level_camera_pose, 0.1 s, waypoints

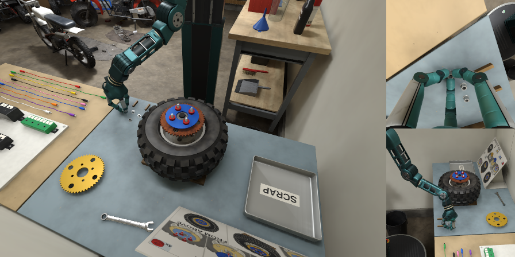R -330 600 617, 0 100 0, 99 0 14, 8, tips 0 -12 152, 11 6 152, -11 6 152. Base. Camera 615, 1 77 64, 100 -1 0
R417650404500600500599500514008t500500500i500500500m500500500 B500500500

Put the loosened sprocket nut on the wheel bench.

R417650404500600500599500514000t500500499i500499500m500499499
